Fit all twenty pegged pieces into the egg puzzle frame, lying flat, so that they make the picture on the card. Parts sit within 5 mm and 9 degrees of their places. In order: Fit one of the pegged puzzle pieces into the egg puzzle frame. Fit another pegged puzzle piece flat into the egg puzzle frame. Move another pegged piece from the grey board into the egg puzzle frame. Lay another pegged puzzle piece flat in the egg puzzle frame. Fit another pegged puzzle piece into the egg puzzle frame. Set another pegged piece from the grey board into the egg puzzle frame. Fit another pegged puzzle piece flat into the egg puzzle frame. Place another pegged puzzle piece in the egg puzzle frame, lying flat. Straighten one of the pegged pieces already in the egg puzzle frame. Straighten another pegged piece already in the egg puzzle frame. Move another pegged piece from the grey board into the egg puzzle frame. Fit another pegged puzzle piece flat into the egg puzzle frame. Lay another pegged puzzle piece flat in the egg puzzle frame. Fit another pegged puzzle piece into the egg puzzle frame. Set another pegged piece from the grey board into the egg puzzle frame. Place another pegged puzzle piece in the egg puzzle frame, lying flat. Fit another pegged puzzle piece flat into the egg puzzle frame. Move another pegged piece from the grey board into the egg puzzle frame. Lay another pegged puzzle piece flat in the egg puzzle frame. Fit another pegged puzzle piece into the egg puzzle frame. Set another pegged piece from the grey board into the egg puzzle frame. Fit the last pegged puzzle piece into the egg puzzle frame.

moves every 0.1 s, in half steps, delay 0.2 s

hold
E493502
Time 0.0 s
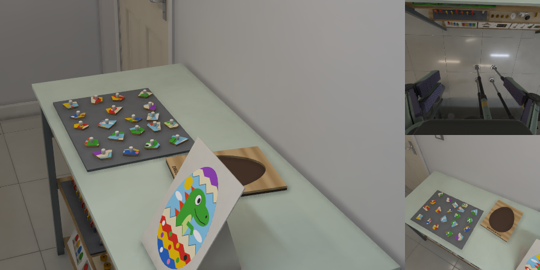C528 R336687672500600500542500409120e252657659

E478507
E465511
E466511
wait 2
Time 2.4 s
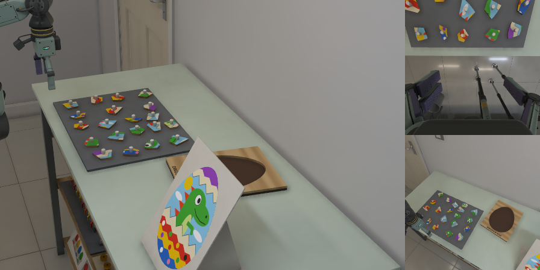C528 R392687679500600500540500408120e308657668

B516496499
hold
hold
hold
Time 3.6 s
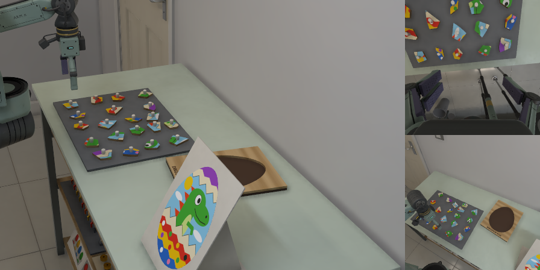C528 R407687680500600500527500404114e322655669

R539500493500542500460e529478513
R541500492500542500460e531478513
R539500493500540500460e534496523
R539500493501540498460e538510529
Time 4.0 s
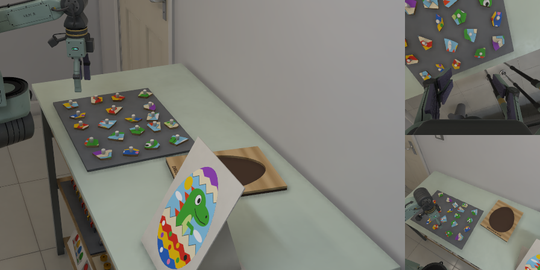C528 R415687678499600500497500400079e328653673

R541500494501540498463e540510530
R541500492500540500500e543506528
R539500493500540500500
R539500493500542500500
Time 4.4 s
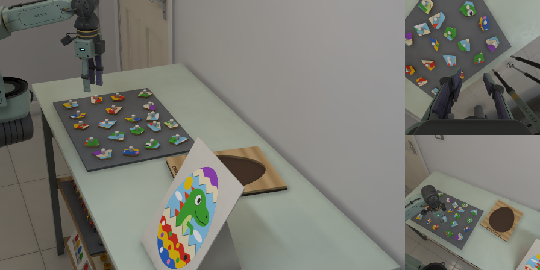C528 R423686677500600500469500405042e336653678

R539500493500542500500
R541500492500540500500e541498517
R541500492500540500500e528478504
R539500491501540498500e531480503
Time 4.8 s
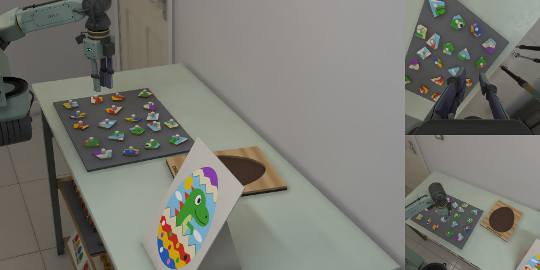C528 R431687675499600500442500418028e346655684

R539500493500540500500e538496512
R539500493500540500500e543508518
R539502493500540500500e544512518
R539504493501540498500e545514516
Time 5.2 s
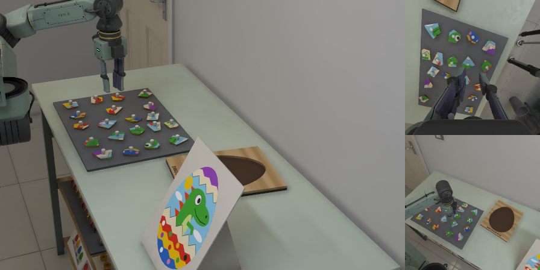C528 R440686674499600500421500438028e354652686

R539506493500540500500e544514514
R539510493500540500500e544516514
R541512492500542500500e538498505
R541516492501542498500e530488500
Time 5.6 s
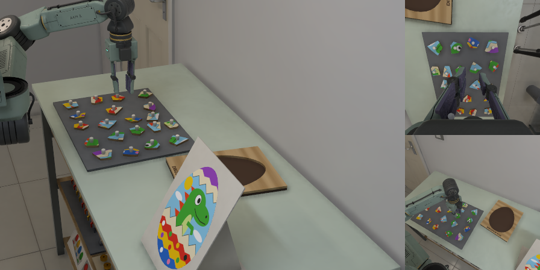C528 R448687672499600500407499464028e363655689

R539518493501540498500e532494501
R539518493500540500500e538510507
R539520493500540500500e543518509
R539518493500540500500e542520509
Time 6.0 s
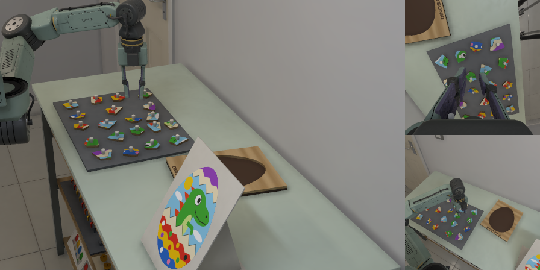C528 R456691670500600500400500493028e371654690

R539518493501540498500e538520507
R535514491499542497500e533508502
R530512494500540500500e521488495
R523510496500532500500e515484495
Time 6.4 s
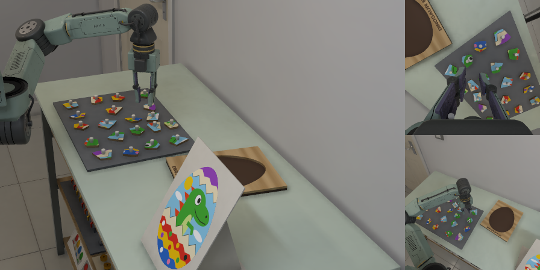C528 R463694669499600500402499518028e380658692

R514506497501520498500
R506504500
hold
R500500500500500500500
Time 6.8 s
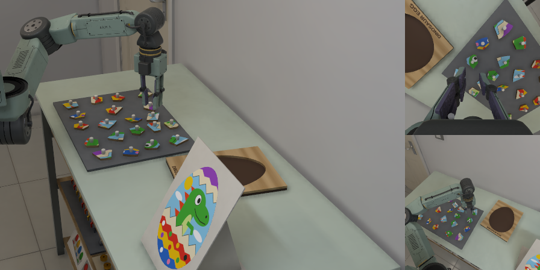C528 R468696668500600500409500541028e384656691

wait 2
R500532500
R500562500
R500578500e494536511
R498572499e493528508
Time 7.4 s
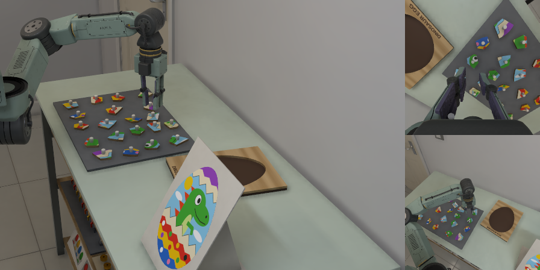C528 R468698668500600500409500541028e384658692

R498564499e495528507
R498558499e495528507
R498548499e501524504
R498536499e501516503
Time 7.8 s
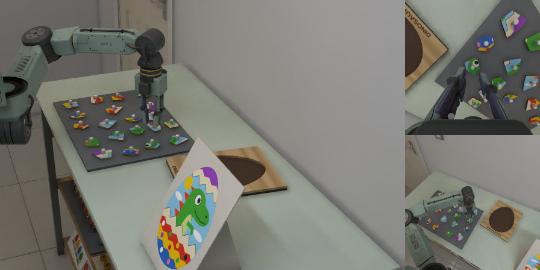C528 R468713668500600500409500541028e383665694

R500520500
R499512502
hold
R500502500
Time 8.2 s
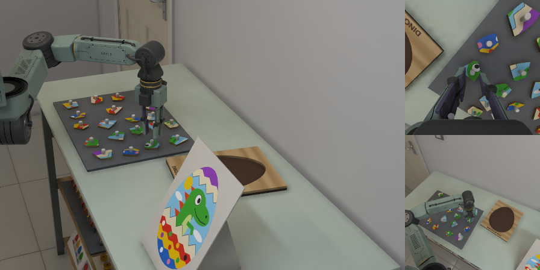C528 R468721668500600500409500541028e382669694

hold
hold
R500514500
R499526502
R499530502
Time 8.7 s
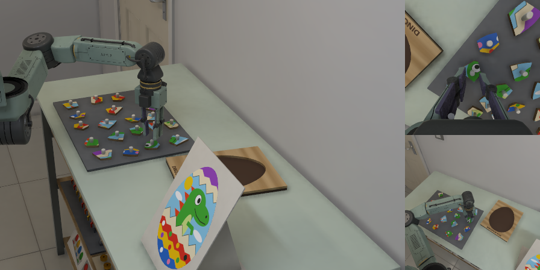C528 R468722668500600500409500541028e382669695

R500526500499500502472
R498518499
R500508500500500500500
hold
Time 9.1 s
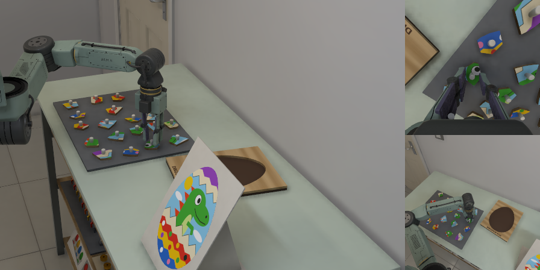C528 R468728668500600500409500541028e382672695

R500502500
hold
hold
hold
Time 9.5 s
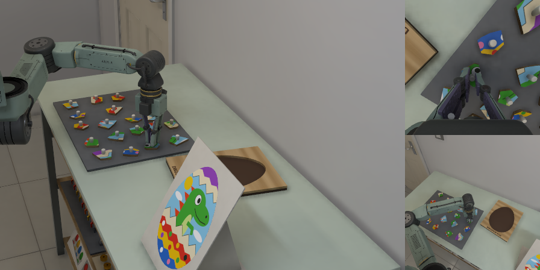C528 R468729668500600500409500541010e382673695

hold
R500482500e499484497
R503464499500498500500
R515454493500488500500
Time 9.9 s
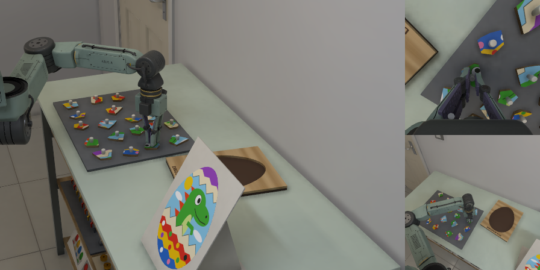C528 R468729668500600500409500541009e382673695

R533458484500476500500
R556466476500468500500
R572476465500464500500e576470483
R585488459500464500500
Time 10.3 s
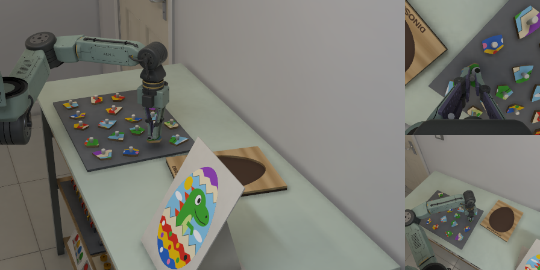C528 R471721667500600500406500533009e386668694

R593494455500464500500
R596498454501464498500
R598500453501464498500e597492461
R601502451501464498500e596490454
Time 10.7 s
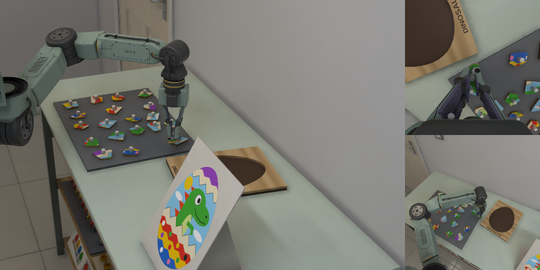C528 R485717660499600500401499511009e404664690

R598500453501464498500e593494449
R598500453501464498500e591500444
R597502455501464498500e589502437
R595502456501464498500
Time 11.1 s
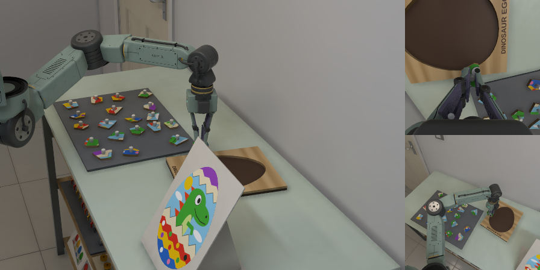C528 R508717649499600499402499482009e424662680

R585504461501466498500
R569508468501464498500
R554512475501466498500
R535516485501472498500
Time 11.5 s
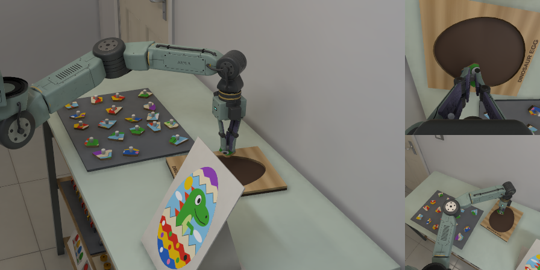C528 R525717640499600499408499461009e442663666

R520518492501482498500
R510516497501490498500
R503510499
R500506500
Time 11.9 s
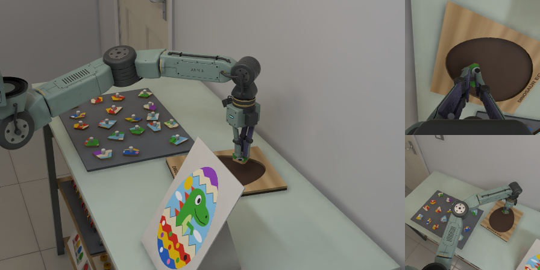C528 R535720635499600500420499441009e449666659

hold
hold
hold
R499514502e502502501
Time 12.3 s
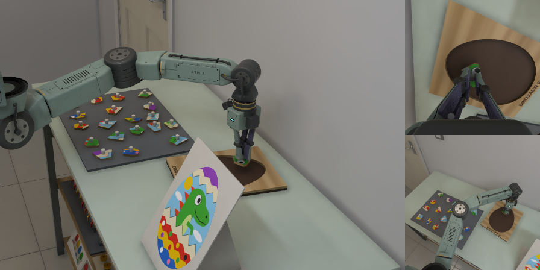C528 R536722635500600500420500439009e449667659

R501530504e499506504
R501532504
R499524502
R500516500
R500512500500502500511
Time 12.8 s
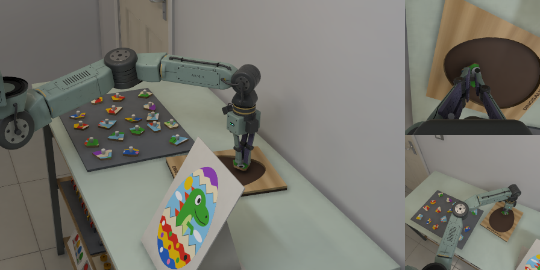C528 R536726636500600500420500439009e449668660

R500506500
hold
hold
hold
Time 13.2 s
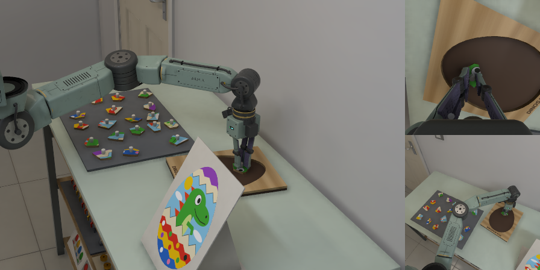C528 R536729636500600500420500440013e449669660

hold
R500482500
R499462502500498500508
R488450510
R473456522500498500500
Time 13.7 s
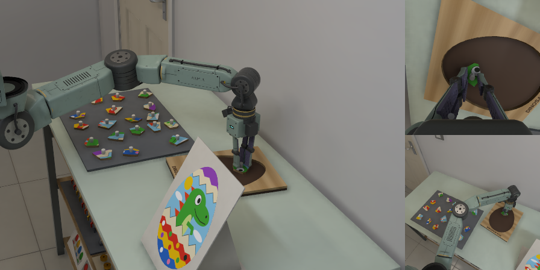C528 R536727636500600500420500440020e449669660

R454468539500496500500e458472540
R439476550e443474552
R427486561500496500500e429480561
R421492565499496502500e422486561
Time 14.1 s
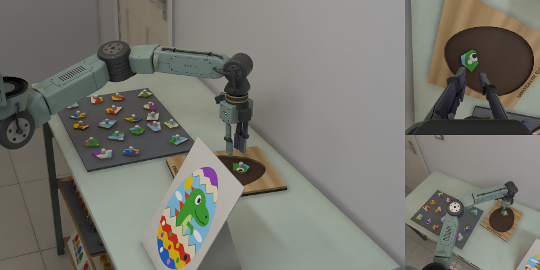C528 R529718642500600500421500438028e444664665

R420498569499496502500e419492558
R417500570499496502500e414492554
R415500569499496502500
R418500568499496502500
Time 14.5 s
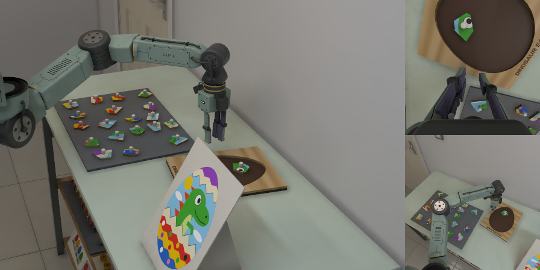C528 R513717655501600500423500436028e428661677

R421502565499496502500
R429506559499496502500e426500528
R442510549e437496520
R457514537502496501500
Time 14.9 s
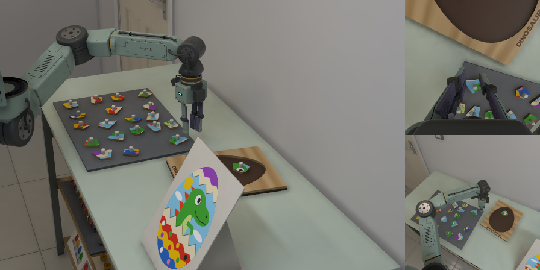C528 R496717669500600500425500434028e410661687

R472518524
R483518513
R492516505
R497510503
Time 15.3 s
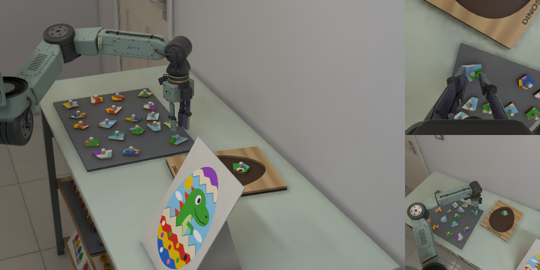C528 R488720675500600500426500432028e399661690

hold
hold
hold
R500516500
R499530502
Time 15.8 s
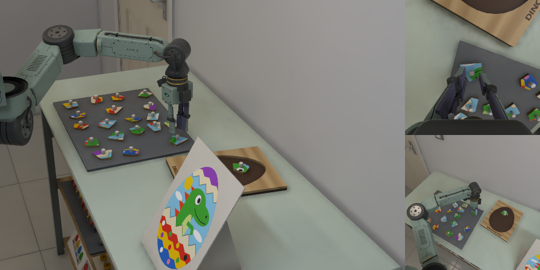C528 R487722676500600500426500432028e398662691

R499534502
R499524502498500499472
R500516500
R500508500
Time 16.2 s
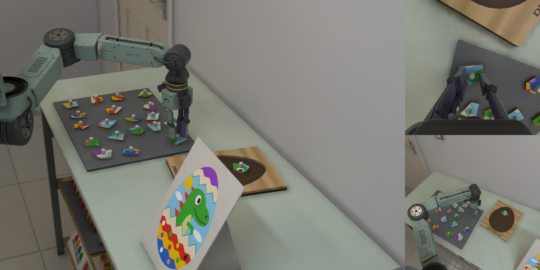C528 R487727676500600500426500432028e398664691

R500504500
hold
hold
hold
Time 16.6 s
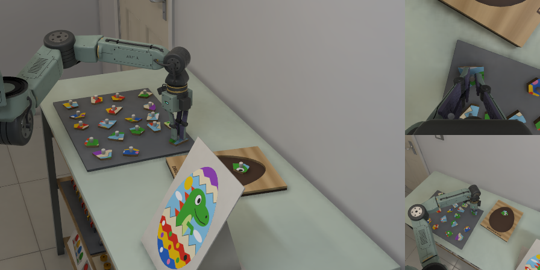C528 R487729676500600500426500432010e398666692

hold
R500482500e504484495
R500464500e503474492
R505452493500512500500
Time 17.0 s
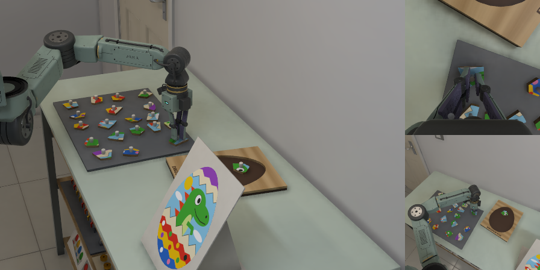C528 R487729676500600500426500433009e398666692

R509458486500528500500
R519466477500536500500
R523478472500538500500
R526486465500538500500e531496490
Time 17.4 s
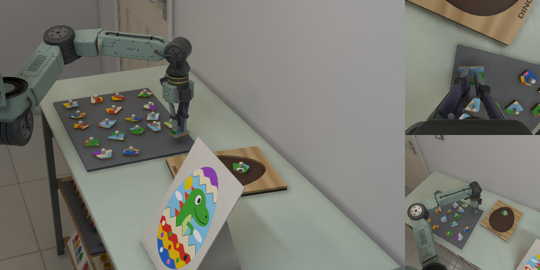C528 R488720675500600500418500442009e399662691

R529494462500538500500e534498489
R530498460500540500500e538502488
R530500460500540500500e538506488
R529500462501538498500
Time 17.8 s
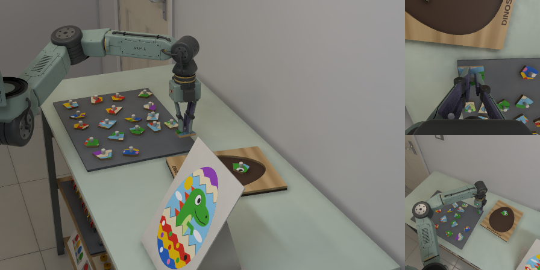C528 R494717667500600500406499466009e405662689

R530500460501538498500
R530500460500538500500
R530500460500538500500
R530500460500538500500e536502483
